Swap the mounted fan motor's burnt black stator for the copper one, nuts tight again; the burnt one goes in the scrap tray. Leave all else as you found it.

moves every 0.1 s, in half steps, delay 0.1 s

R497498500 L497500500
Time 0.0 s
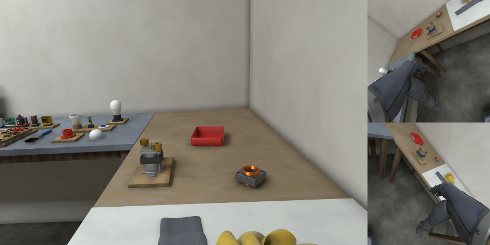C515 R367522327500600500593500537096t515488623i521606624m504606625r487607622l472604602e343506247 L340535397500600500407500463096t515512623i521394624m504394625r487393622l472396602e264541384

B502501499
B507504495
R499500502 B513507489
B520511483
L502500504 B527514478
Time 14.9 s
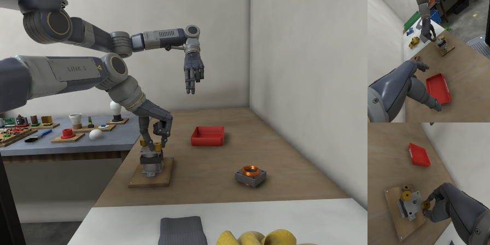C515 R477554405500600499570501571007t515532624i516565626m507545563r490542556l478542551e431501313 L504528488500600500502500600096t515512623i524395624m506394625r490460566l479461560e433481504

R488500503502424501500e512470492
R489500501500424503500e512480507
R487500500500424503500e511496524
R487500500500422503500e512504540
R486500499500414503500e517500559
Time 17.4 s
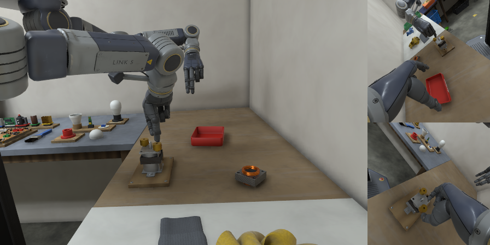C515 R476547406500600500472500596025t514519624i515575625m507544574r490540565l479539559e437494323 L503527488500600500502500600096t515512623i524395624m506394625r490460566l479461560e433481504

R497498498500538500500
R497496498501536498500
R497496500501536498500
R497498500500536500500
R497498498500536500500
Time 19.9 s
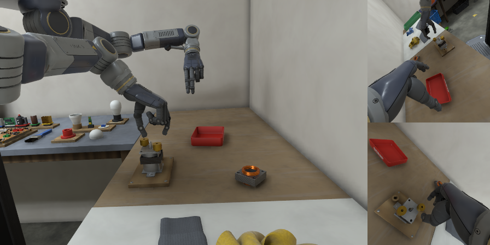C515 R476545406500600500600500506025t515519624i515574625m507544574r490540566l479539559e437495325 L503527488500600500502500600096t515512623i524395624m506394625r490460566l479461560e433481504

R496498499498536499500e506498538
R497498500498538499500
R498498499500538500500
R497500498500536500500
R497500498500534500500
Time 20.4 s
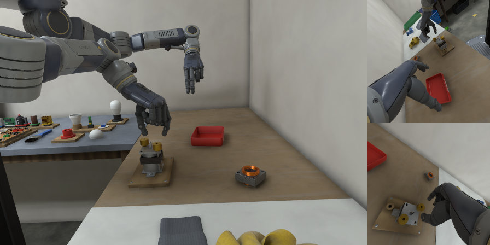C515 R476545406500600500596500471025t515519624i515574625m507544574r490540566l479539559e438496335 L503527488500600500502500600096t515512623i524395624m506394625r490460566l479461560e433481504

R497498498500532500500e501496537
R498500499500530500500
R497506500500518500500
R496512499500506500500
R497510498
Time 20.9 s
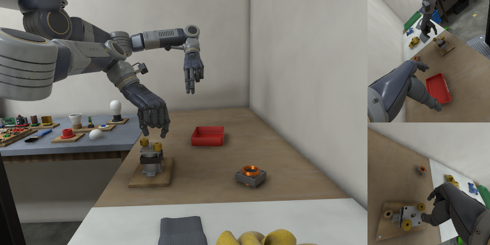C515 R476546406500600500587500451025t515519624i515574625m507544574r490540566l479539559e438496341 L503527488500600500502500600096t515512623i524395624m506394625r490460566l479461560e433481504

R498506499
hold
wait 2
Rt500499500i500502501m500500501
Rt500493501i501509502m499501511
Rt500482502i504517502m498513534
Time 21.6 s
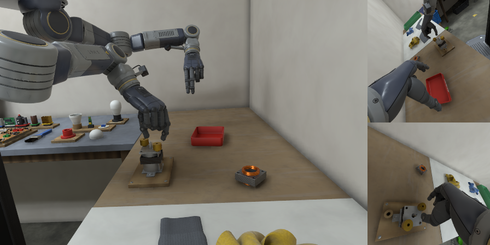C515 R476547406500600500587500452026t514519624i515576626m507544575r490540566l479539559e437497341 L503527488500600500502500600096t515512623i524395624m506394625r490460566l479461560e433481504

Rt501474499i505525499m499543547
Rt501476497i506522497m501558538
Ri505514497m502548518
Rm501527503
hold
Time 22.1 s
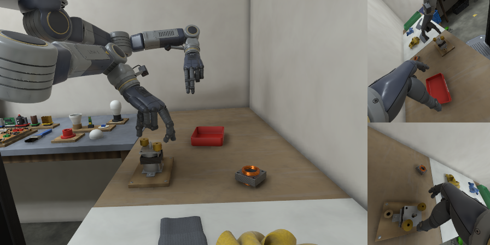C515 R476547406500600500588500452096t515489623i522605624m506600626r490540566l479539559e437497341 L503527488500600500502500600096t515512623i524395624m506394625r490460566l479461560e433481504

Rt500499500i501501500m500504499
Rt500504501i501497501m500499499
Rt500517502i500486502m500490500
Rt500517501i500485501m500488500
Rt500514501i500488500m500488500
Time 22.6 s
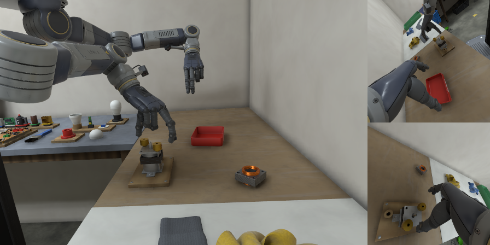C515 R476547406500600500588500452086t515497624i524597626m506600625r490540566l479539559e437497341 L503527488500600500502500600096t515512623i524395624m506394625r490460566l479461560e433481504

Rt500512500i500491499m500488500
Rt500514500i500489500m500488500
Rt500514500i500488500m500488500
Ri500488500m500488500
Rt500502500i500495500m500489500
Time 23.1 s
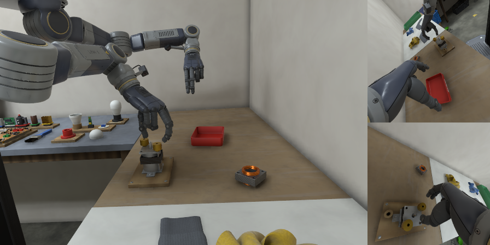C515 R476547406500600500588500452047t515518625i524579626m506582625r490540566l479539559e437497341 L503527488500600500502500600096t515512623i524395624m506394625r490460566l479461560e433481504

Rt500502500i500495500m500495500
Rt500499500i500499500m500499500
Rt500506499i500495499m500498499r500500499l500500499
Rt500501500i500499500m500499500r500500501l501500500
Rt500508498i500496499m500495499r500500499l500500499
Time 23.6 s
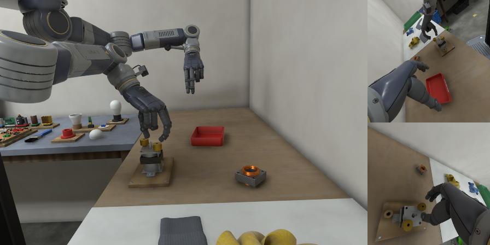C515 R476547406500600500588500452035t515522624i524572625m506573625r490540565l479539559e437497341 L503527488500600500502500600096t515512623i524395624m506394625r490460566l479461560e433481504

Rt500498500i500501500m500499500r500500501l500500501
hold
hold
R498512499t500499501i500500501m500500501
R500528497498500499500t500504500i500499500m500499500l500500499
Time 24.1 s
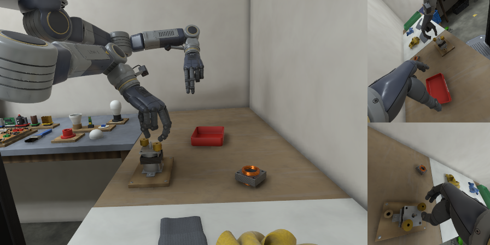C515 R476548406500600500588500452035t515521624i524572625m506572625r490540566l479539560e437497341 L503527488500600500502500600096t515512623i524395624m506394625r490460566l479461560e433481504

R500532497t500501500i500499500m500499500l501500500
R498526499
R496514499
R497504498
hold
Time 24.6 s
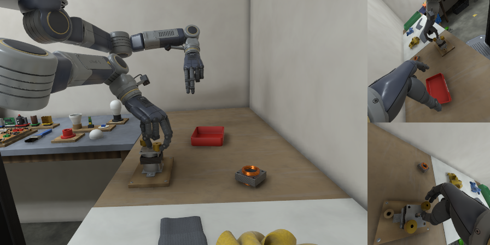C515 R477554406500600499587500452033t515522624i524571625m506571625r490540566l479539560e436500342 L503527488500600500502500600096t515512623i524395624m506394625r490460566l479461560e433481504

Rt500504500i500497500m500496500
Ri500496500
Rt500504500i500496500m500496500
Rt500504500i500496500m500496500
Rt500504500i500496500m500496500
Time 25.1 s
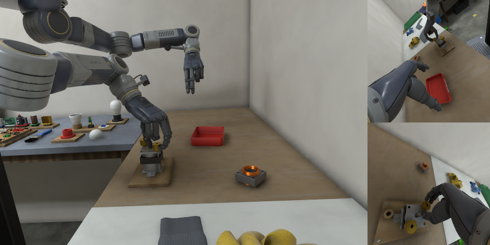C515 R477554405500600499587500452025t515527624i524567625m506566625r490540566l479539560e436500342 L503527488500600500502500600096t515512623i524395624m506394625r490460566l479461560e433481504

Rt500504500i500496500m500496500
Rt500499500i500496500m500495500
Ri500501500
Ri500501500m500495500
Rm500495500
Rt500506499i500496499m500498499
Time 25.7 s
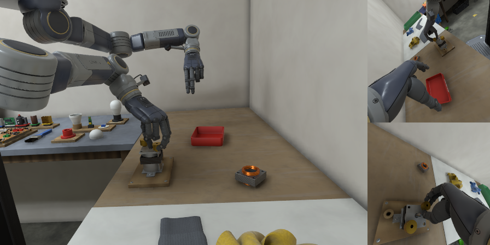C515 R477554405500600499587500452020t515527624i524565625m506559626r490540566l479539560e436500342 L503527488500600500502500600096t515512623i524395624m506394625r490460566l479461560e433481504

Rt501515496i499492498m500495497r500500497l500500498
Rt501517496i499492498m500494497l500500497
Rt501516495i499492498m500493496r500500497
Rt502519494i498490497m500491496r500500497l501500497
Rt502522492i498488496m499489494r500500497
Rm499490495r500500497l501501498
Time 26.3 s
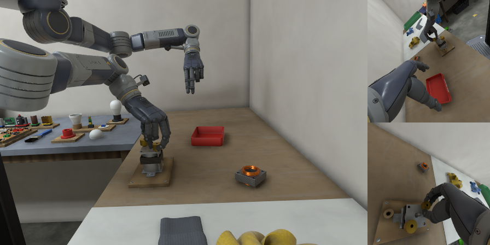C515 R477554405500600499588500452016t515530624i524563625m506559625r490540561l480539555e436500342 L503527488500600500502500600096t515512623i524395624m506394625r490460566l479461560e433481504

Rr500500497l500500498
Rl500500498
Rr500501497l500500498
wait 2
R500498500501496498500r499501499l500501499
R498498499501488498500
R498498499500480500500t503523492i498488496m500490495r499501499e505492484
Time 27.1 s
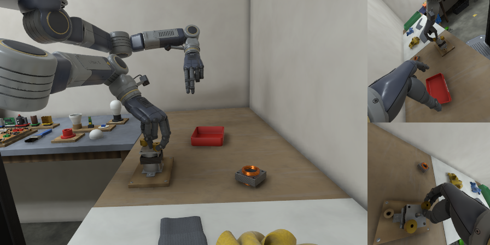C515 R477554405501600500589499454015t515530624i524563625m506559625r490541557l479540552e436500340 L503527488500600500502500600096t515512623i524395624m506394625r490460566l479461560e433481504

R500498500500476500500t502521493m500491496r500501499l500501499
R499498502500470500500
R497498500500460500500t503524491i498487496m500489495r500501499l500501499
R497498500500440500500t503528489i498485495m500487494r500501499e501490442
R497498500502420501500t503526490i498486495m500488494
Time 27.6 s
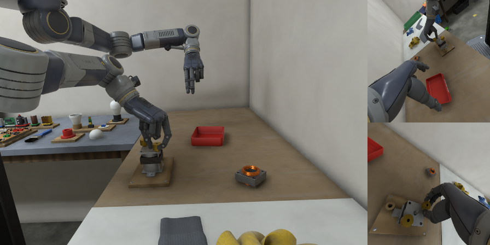C515 R477554405501600499599499483015t515530624i524563625m506559625r490542556l478542551e436498330 L503527488500600500502500600096t515512623i524395624m506394625r490460566l479461560e433481504

R497498500502412501500t503523492i498488496m499490495e496482422
R496498502500410500500t503521492i497489496
R493500502499410502500t503521493e497470443
R493500502500412503500t503524491i497486495m500489495e504452460
R494500501502422501500t503526489i498484494m500487494
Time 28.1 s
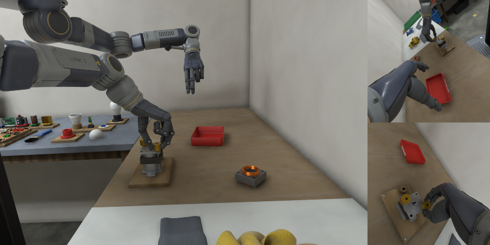C515 R477554405500600499578501562015t515531624i523564625m505559625r490543556l478542551e436490313 L503527488500600500502500600096t515512623i524395624m506394625r490460566l479461560e433481504

R493500499502432501500t504529487i498482493m500486493
R493498499500436500500
R493498499500434500500
R492498501499434502500t503528488
R490498500500448503500e504516527
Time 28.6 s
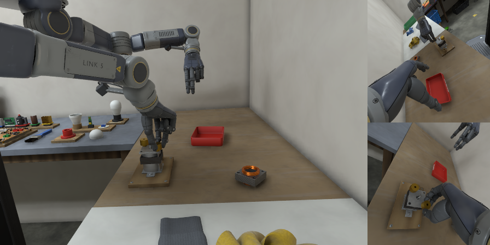C515 R478554405501600500525500597014t516532623i524564625m505559625r490543556l478542551e436491313 L503528488500600500502500600096t515512623i524395624m506394625r490460566l479461560e433481504

R490498500500474503500
hold
hold
hold
Rt502515495i498491497m500493497
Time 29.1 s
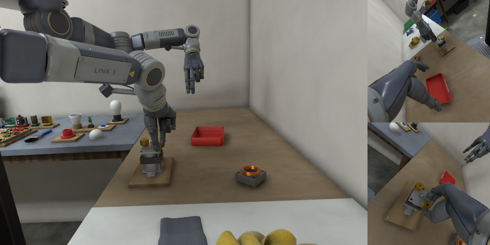C515 R478554406501600500508500600015t515532623i524564625m505559625r490543556l478542551e436491315 L503527488500600500502500600096t515512623i524395624m506394625r490460566l479461560e433481504

R490496500t501500500i500499500m500499500
Rt500499500i500501500m500502500
R491494498t500498500i500503500m500503500
Rt500497500i500504500m500503500
R494492498t500492500i500508500m500509499r500499502l500499501
R496476499i500506500m501510499r500498506l501497503
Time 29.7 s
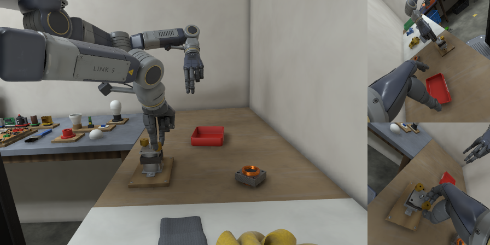C515 R477553406501600500507500600025t515527624i524569625m505566626r490543556l478542551e436491315 L503527488500600500502500600096t515512623i524395624m506394625r490460566l479461560e433481504

R496460499500502500500m501510499r500498506l500499504
R498466499500512500500m501503500r500497504l500499503
R498482499500524500500r500500505l500500506
R497494498500532500500r500500504e502478488
R498496499500534500500i499500500
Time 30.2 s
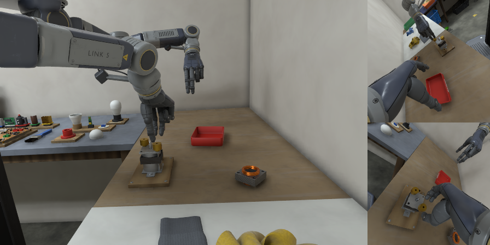C515 R477547406500600500523500597036t515521624i524573625m506573625r490540564l478539558e437485312 L503527488500600500502500600096t515512623i524395624m506394625r490460566l479461560e433481504

R498496499500536500500
R497496498500536500500r500500501
R496498499500536500500e504478498
R497498500501536498500
R497496500501536498500
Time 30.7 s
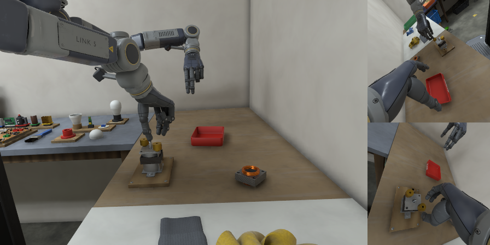C515 R477546405500600500554500584036t515521624i523573625m506573625r490540566l478540559e438480311 L503527488500600500502500600096t515512623i524395624m506394625r490460566l479461560e433481504

R497496500500536500500e505488509
R497498498500536500500
R496496499500536500500
R497496500500536500500
R497498500500536500500e507502521
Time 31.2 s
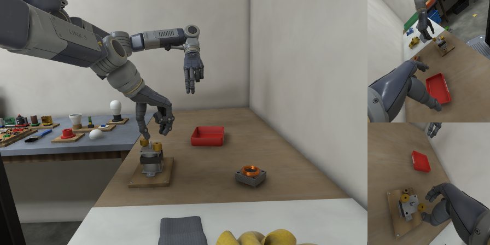C515 R477545406501600500579500561036t515521624i523573625m506573625r490540566l478540559e439479314 L503527488500600500502500600096t515512623i524395624m506394625r490460566l479461560e433481504

R498498499500536500500
R498496499501536498500
R496496499501536498500
R497498498500536500500
R497498498500536500500e506504531
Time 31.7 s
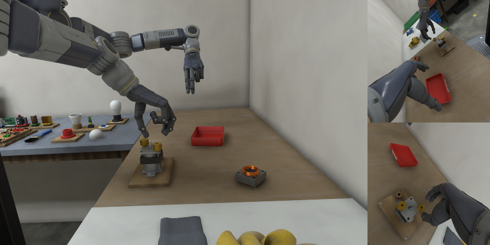C515 R477545406501600500595499530036t515521624i523573625m506573625r490540566l478540559e440481320 L503527488500600500502500600096t515512623i524395624m506394625r490460566l479461560e433481504

R498498499500534500500
R498498499500534500500
R496500499500536500500
R496498499500536500500e504502537
R497498500500534500500
